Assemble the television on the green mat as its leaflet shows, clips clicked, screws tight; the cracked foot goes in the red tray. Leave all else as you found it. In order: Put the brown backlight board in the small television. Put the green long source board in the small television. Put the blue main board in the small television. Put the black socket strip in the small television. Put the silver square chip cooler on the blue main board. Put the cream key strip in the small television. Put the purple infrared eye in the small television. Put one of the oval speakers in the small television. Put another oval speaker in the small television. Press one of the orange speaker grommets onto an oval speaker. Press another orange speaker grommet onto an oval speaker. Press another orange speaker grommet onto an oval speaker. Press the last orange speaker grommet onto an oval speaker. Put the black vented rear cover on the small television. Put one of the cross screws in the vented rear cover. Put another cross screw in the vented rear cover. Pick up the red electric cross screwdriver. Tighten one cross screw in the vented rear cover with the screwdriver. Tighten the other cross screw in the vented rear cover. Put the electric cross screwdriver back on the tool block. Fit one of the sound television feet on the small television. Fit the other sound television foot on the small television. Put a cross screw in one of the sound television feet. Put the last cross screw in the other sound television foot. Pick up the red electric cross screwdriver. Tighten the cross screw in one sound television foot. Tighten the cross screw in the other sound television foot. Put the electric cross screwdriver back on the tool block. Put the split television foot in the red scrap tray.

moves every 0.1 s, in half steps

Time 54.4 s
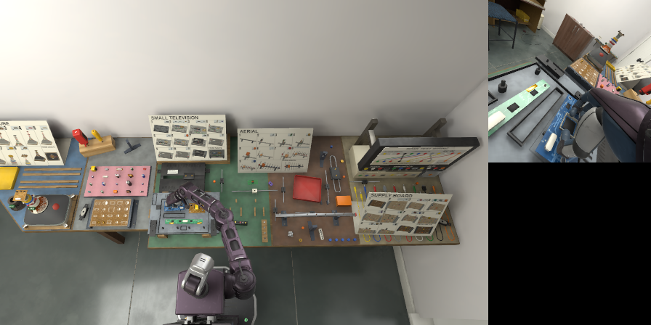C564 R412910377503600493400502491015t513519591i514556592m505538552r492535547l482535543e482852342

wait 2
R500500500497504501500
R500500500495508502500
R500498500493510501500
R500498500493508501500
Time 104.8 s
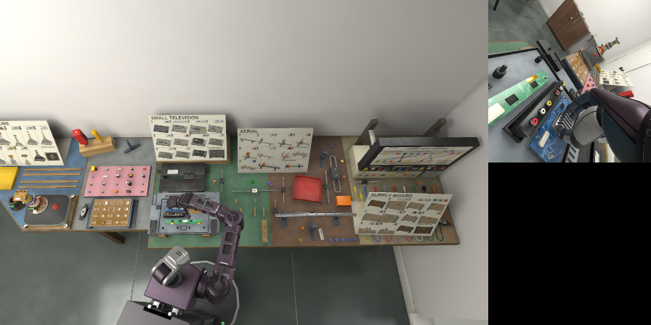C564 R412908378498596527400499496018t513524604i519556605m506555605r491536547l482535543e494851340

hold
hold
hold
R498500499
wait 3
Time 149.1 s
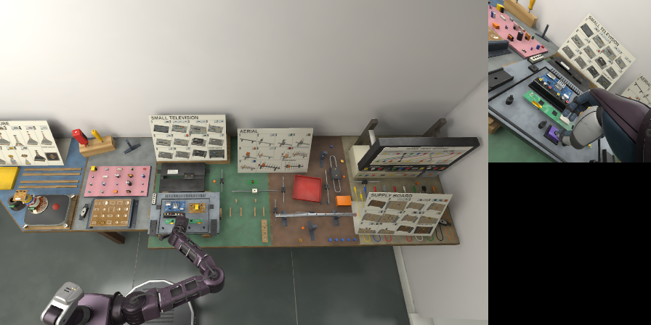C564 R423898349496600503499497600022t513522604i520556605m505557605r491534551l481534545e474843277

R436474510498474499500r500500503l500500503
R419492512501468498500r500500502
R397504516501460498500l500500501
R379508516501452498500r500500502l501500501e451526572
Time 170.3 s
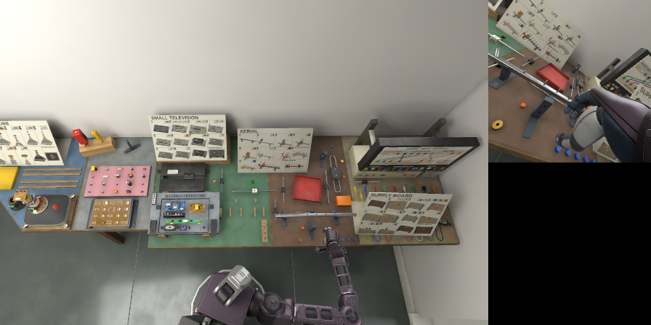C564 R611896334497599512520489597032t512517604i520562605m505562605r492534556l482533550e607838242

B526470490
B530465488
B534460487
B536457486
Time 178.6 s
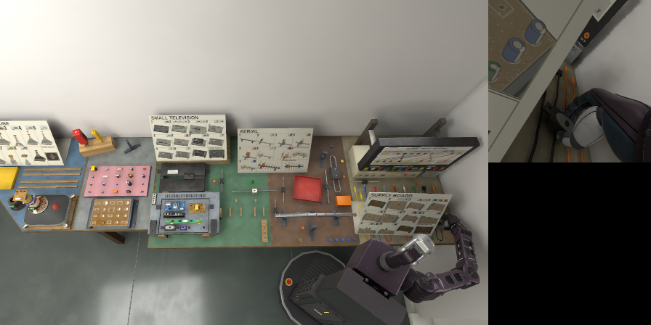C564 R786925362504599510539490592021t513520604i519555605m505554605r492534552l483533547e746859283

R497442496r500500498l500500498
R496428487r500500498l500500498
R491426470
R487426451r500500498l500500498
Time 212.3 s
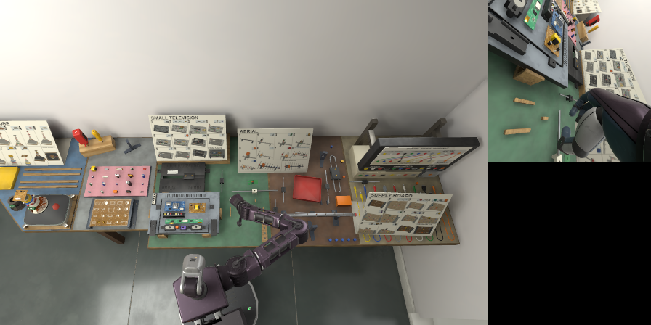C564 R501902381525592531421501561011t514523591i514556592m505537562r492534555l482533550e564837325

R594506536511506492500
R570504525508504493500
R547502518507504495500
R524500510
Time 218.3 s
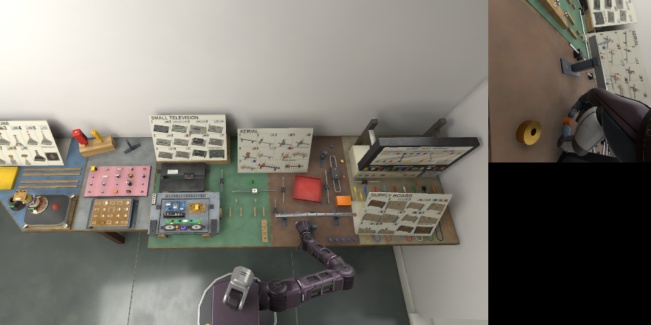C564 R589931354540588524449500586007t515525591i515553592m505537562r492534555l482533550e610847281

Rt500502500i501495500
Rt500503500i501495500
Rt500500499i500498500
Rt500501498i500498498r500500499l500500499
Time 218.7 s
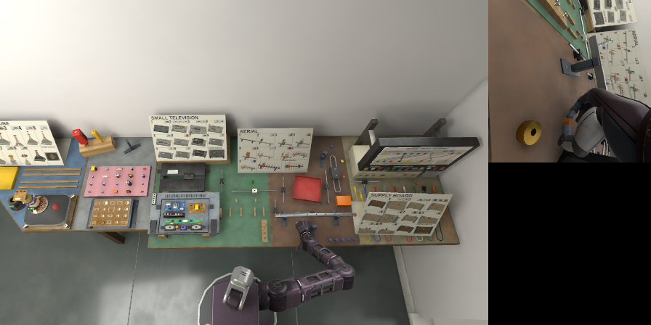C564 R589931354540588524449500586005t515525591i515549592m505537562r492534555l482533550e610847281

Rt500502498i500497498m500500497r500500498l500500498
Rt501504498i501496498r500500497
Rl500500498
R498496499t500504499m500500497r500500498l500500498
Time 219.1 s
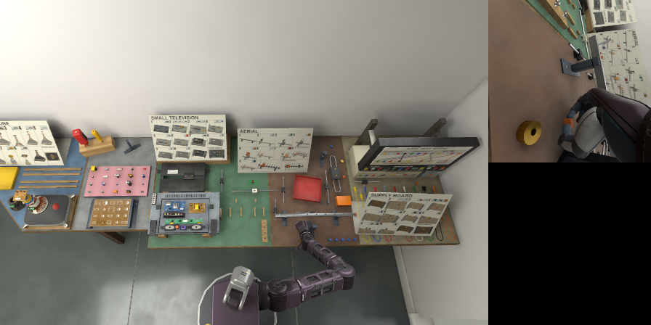C564 R589931354540588524449500586004t515526590i516548592m505537559r492534553l482533548e610847281

R498488499t500503500i500497499r500500498
R498474499l500500498
R498448499r500501499
R496424500
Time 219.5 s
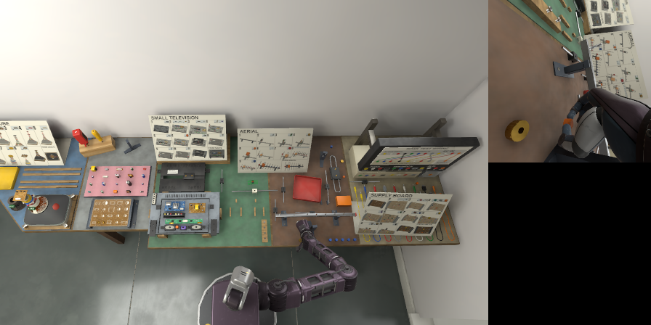C564 R589924354540588524449500586004t515526591i515548592m505537557r492534551l482533546e611844280

R485404499500498500500
R471400499500494500500
R454412498500490500500t500504498i501496498r500501499l500501500
R438434497498488499500m500500499l500501499
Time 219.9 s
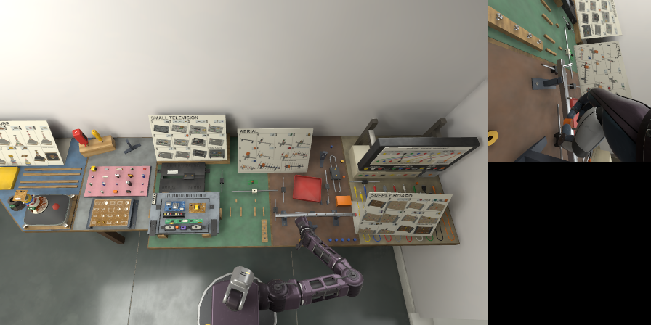C564 R584908353539588526446499584004t515526591i515548592m505537557r492535551l482534545e613837275

R425458497498486499500t500505498i501495497m500500498r500501498
R416474497500484500500t501504498l500501499
R407486497500482500500t500502499i500497498
R400492497500480500500l500500501e487518547
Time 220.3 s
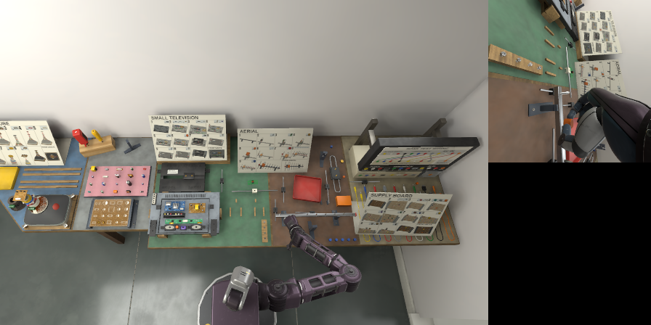C564 R566902353536588530436500577004t515526591i515548592m505537555r492536549l482535544e612838279

R389496496500478500500t500503499m500500501r500499501
R378496495500478500500
R372496494500476500500
R370496493500476500500
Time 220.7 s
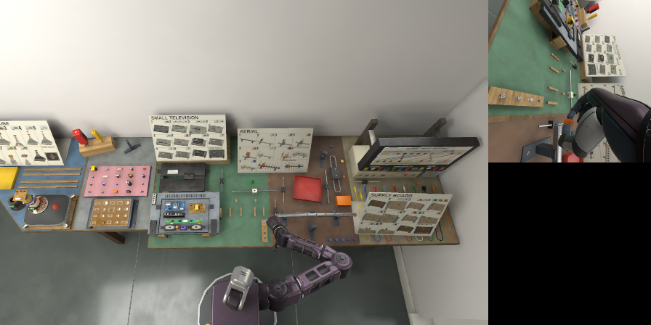C564 R543901353531588535425500566004t514526591i515548592m505537556r492535550l482534545e606844292

R372496494500474500500e445534584
R373496493499476502500e436532584
R372496494499476502500e428530582
R372496494500476500500e421532578
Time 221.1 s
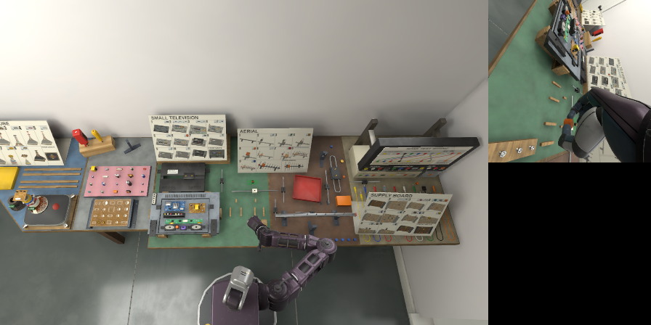C564 R518901352525588539415500553004t514526591i515548592m505537556r492535550l482534545e595851309

R372496494500474500500e411526575
R373496493500474500500e410522568
R373496493500474500500e404518563
R373496493500476500500e398514557
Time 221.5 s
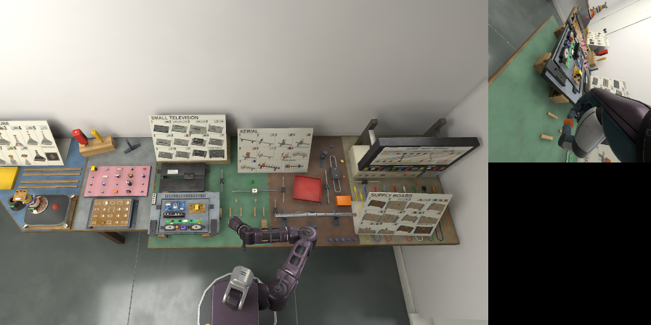C564 R494900351518588543408501538004t514526590i515548592m505537556r492535550l482534545e577856323

R372496494502476501500e397508550
R375496493501476503500t501503499m500500501l501499500
R372494494499474502500t501504499
R373494493500474500500t501505498i501496498m500500499l500500499
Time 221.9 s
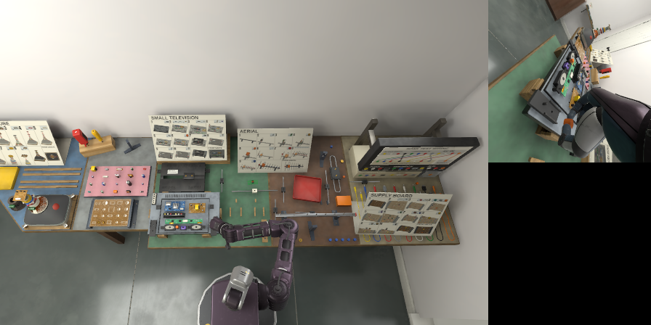C564 R469899351511589545403501523004t515526591i515548592m505537557r492535550l482534545e556857332

R372494494500476500500i501495498m500501498r500501499
R375496493502476501500t501506498i501494497r500501498
R384496494501478503500m500501498l500501498e401488507
R395496495501480503500r499501498
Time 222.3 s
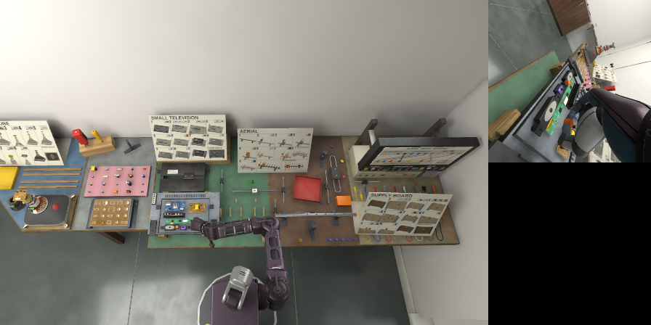C564 R448899350505588547400501509004t515526591i515548592m505538554r492536548l482534544e536856335

R414500496499482502500
R432506496500486500500m500500499e443510488
R456522497502490501500e462530482
R472538497e476538481
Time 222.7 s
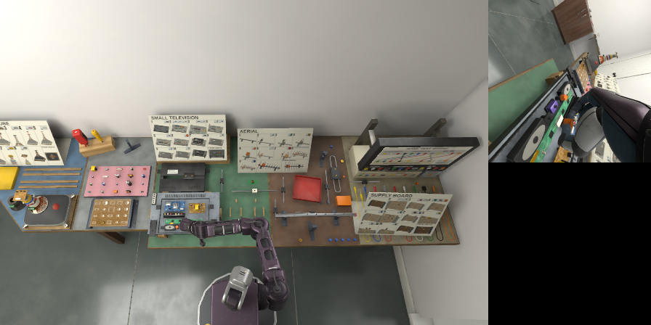C564 R433901350500588547400501499004t515526591i515548592m505538553r491536547l481535543e523857333

R488542498e488532485
R494534499500498500500t500504498i501496497e495522488
R500520500t500502499i500497499m500500501r500500501l501500501e501512494
Rm500499502r500499502l501499502
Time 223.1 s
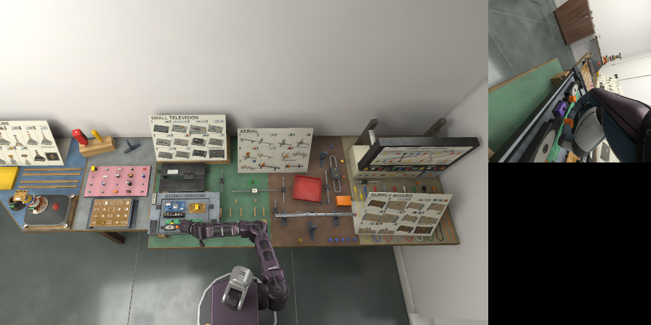C564 R432907350499588547400501498004t515526591i515548592m505538553r491536548l482535543e522861331

R501500498m500499503
Rt500503499r500499502
hold
hold
hold
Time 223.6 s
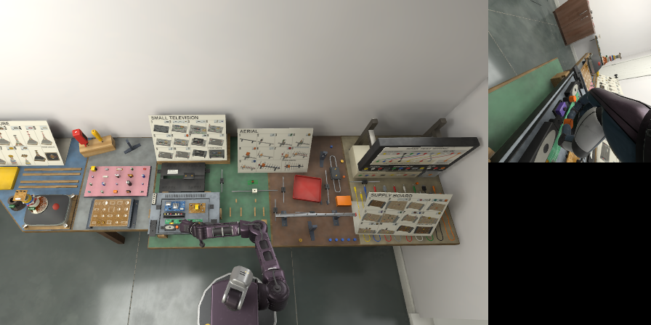C564 R432907350499588547400500498004t515526591i515548592m506537556r491535550l482534545e522861331

Ri501497498m500500501l500500501
hold
R501500498
hold
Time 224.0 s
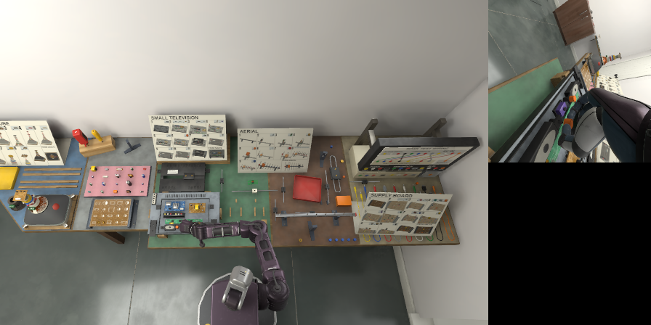C564 R432907350499588547400500498004t515526591i516548592m506537557r491535550l482534546e522861331

hold
hold
R502498496500502500500
R504496493
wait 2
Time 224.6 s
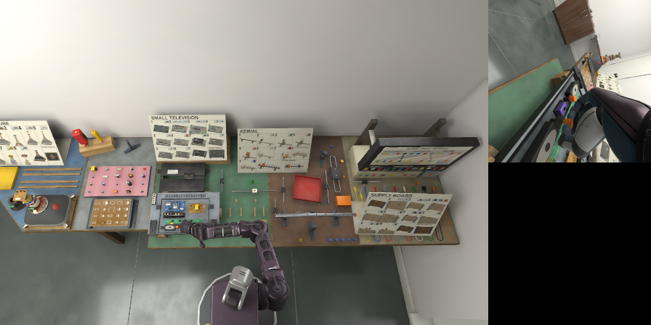C564 R433907349500588547400500499004t515526591i516548592m506537557r491535550l482534546e522862331

hold
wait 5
R498502499501500503500
R498504499
R498506499
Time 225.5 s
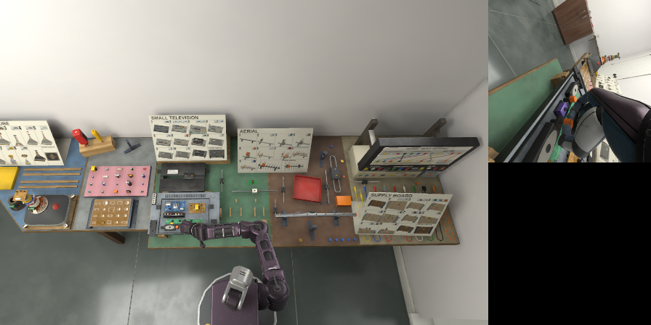C564 R432907349499588547400499499004t515526591i516548592m505537557r491535550l482534546e523862331

R498506499
R498506499
R499506497
R501508498
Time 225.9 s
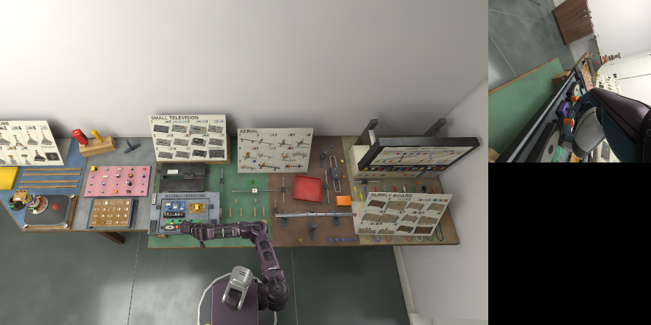C564 R432908349499588547400499499004t515526591i516548592m506537557r491535550l482534546e522863330

R501508498
R501508498
R500508500t501503499
R500510500i500496498
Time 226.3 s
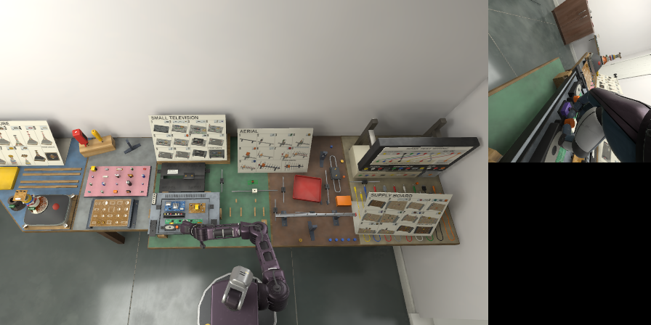C564 R432910349499588547400499499004t515526591i516548592m505537557r491535550l482534546e522864330

R500508500t501504499i500495498m500500499r500500499l500500499
R501508498t501503499i500497498
R501510498e500516491
R501512498i501496498e501522489
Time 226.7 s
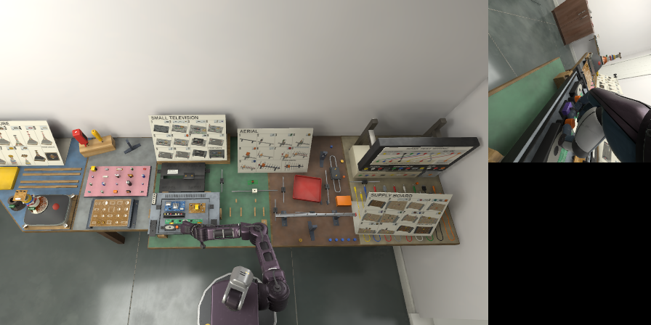C564 R432910349498588547400499498004t514526590i515548591m506537556r491535549l481534545e522865329

R500514500t502504499i501495498m500500499e501520489
Rt502505499m500501498r500501499l501501499e499514493
R498500499i501494498r500501498e499494502
Rm500501498l500501498
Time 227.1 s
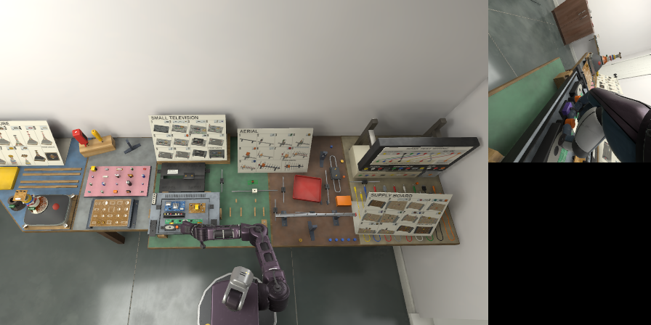C564 R432910349498588547400499499004t514526590i515548591m506538554r491536549l482535544e522866328

hold
hold
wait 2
R501502498t501503499i501497499
Rt500501500i500499500
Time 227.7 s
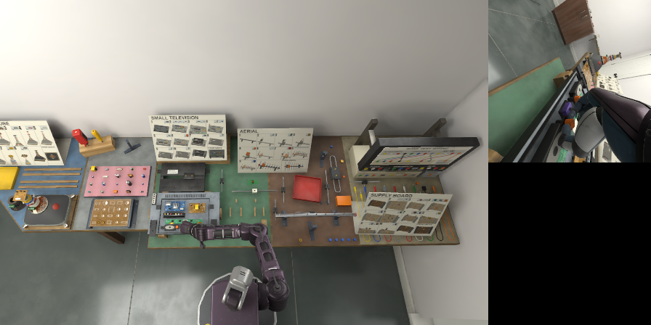C564 R432910349499588547400499499004t515526591i516548592m506538553r491536547l481535543e522866329

Rt500498500i500502500
Rt500495500i499505500
Rt500494501i499505500
hold
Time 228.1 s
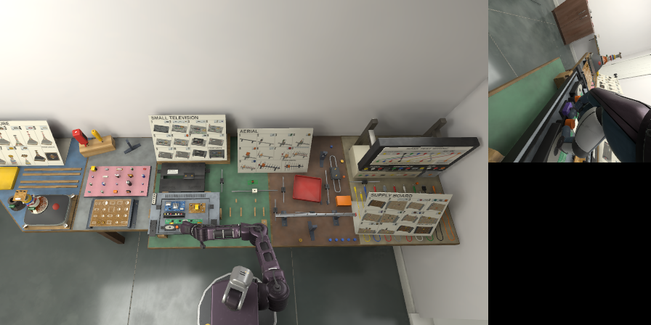C564 R432910349499588547400499499008t515523590i515550591m506538553r491536547l481535543e522866329

Rt500497500i500503500
Ri500501500
R500498500t500498500
R500490500
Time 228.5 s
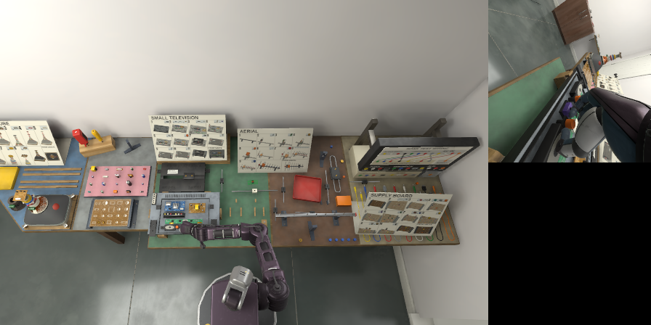C564 R432910349499588547400499499013t514520590i515554591m506538553r491536547l481535543e522866329

R498474499
R498458499t501503500i500502500m500499504r500500501l500499503
R498444499500498500500t500504500m500500505r500498506l500499502
R498440499m500500505l501498505
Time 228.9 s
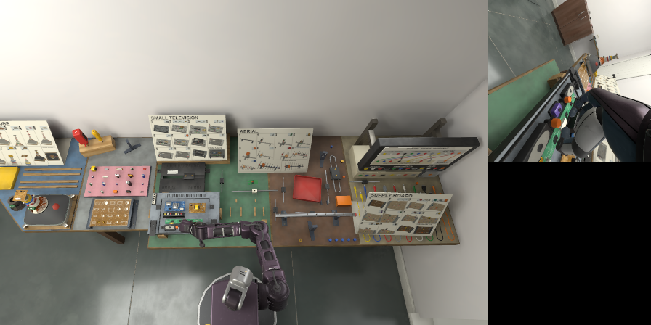C564 R432903349499588547400499498012t515521590i515555591m506537556r491535549l481534545e523862331

R499448497m500500505r500499502l500500503
R499464497r500500502
R499480497m500499503r500500502l500500501
R500492500r500500502
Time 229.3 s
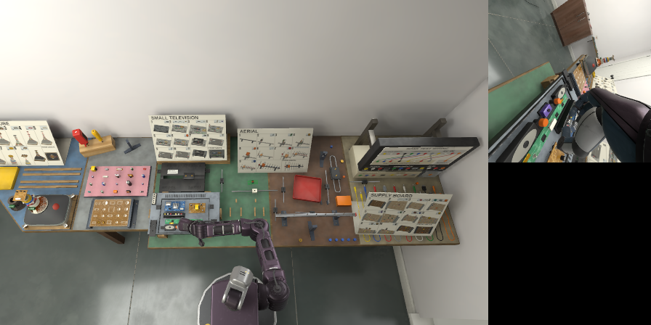C564 R432896349498588547400499498010t514523590i515556591m506537561r491534554l481534548e523858332

Rr500500502l501500501
Rm500500501
Rl500500501
hold
Rt500498504i499504505m499500504
Rt500489511i500514512m499504519
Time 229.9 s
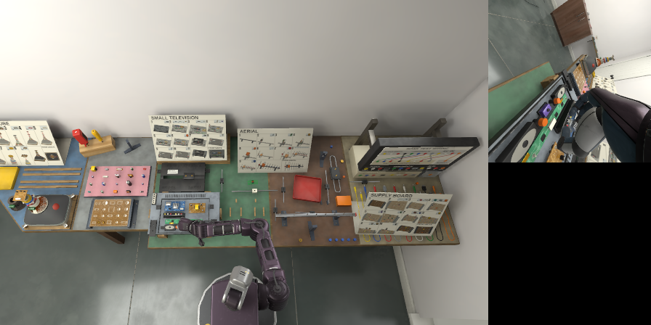C564 R432896349498588547400499498013t514522593i514558595m505536565r492534555l481534549e523858332

Rt501479514i502525513m499524537
Rt500474510i505527507m500544537
Rt499477502i505518501m500544522
Rt498486499i504508499m502532506
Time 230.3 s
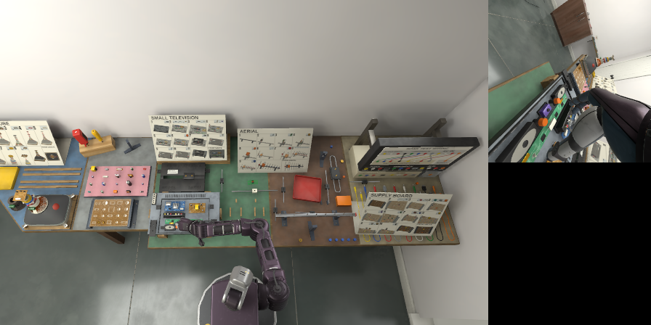C564 R432896349498588547400499498077t514494604i519588605m504579606r492534555l481534549e523858332

Rm501515500
Rm501507500
hold
hold
R498500499496500500500t500509501i500495501m500495500l501499501
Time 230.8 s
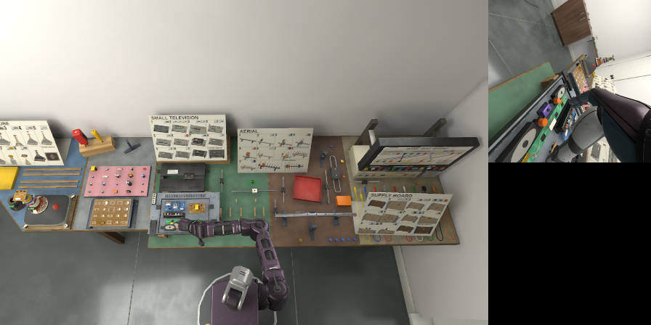C564 R432896349498588547400499498081t513490603i520589604m505590605r492534555l481534549e523858332

R498502499489500499500
R500506500480500499500t500508501i500494501
R502510501471500499500t500506500i500495500m500496500
R502516501461498498500t500506500i500496500m500495500e497486505
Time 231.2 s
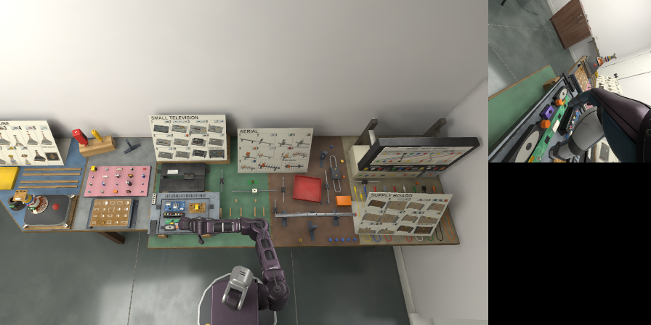C564 R432896349499592539400500498072t513499604i520583606m505585605r492534556l482533550e522858333

R502518501454498497500i500496500e494476508
R501516503456498497500t500506500i500496500m500495500e488482505
R500512500461498498500t500506500i500496500m500495500e488496498
R498508499471498499500t500506500i500496500m500495500e488500496
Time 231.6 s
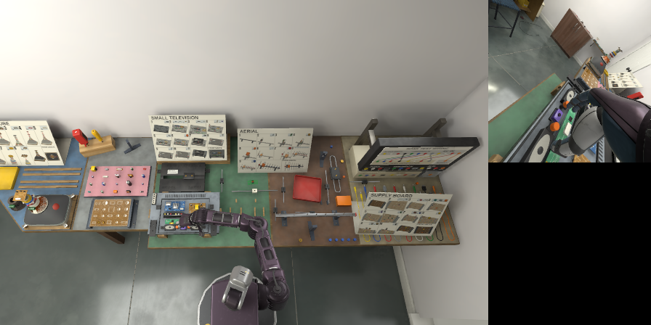C564 R433900349500599512400500497059t513506604i520577606m505579605r492534556l482533550e521855333

R499504497482500500500t500505500i500496500m500495500e492498498
R500502500493500501500t500504500i500496500m500495500
R501500498497500501500t500504500i500496500m500495500
Ri500496500m500495500
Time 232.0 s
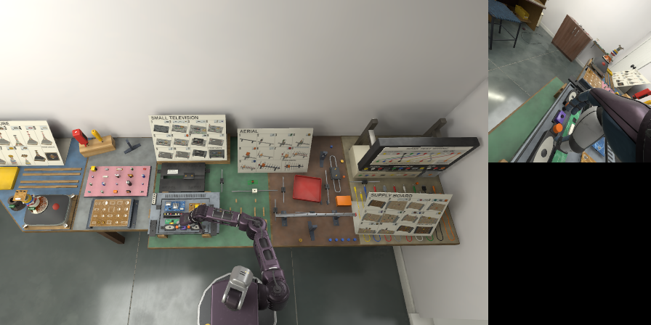C564 R433901348500600500400500496047t513512604i520571606m505572605r492534556l482533550e520855333

Rt500503500i500496500m500495500
Rt500503500i500496500m500495500
Rt500503500i500495500m500495500
Rt499500500i500495500m500495500
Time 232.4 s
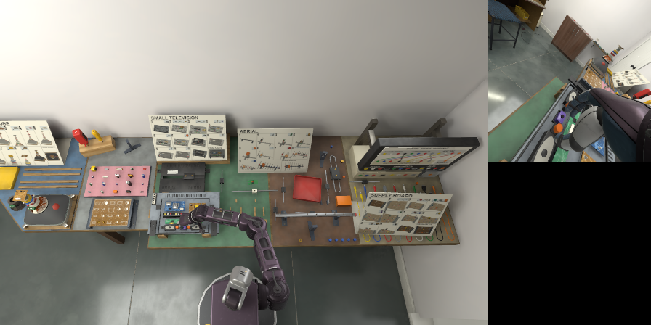C564 R433901348500600500400500496038t513516604i520566606m505566605r492534556l482533550e520855333

Rt500498500i500495500m500495500
Ri500494500m500495500
Rt500498500i500494500m500495500
Ri500494500m500495500
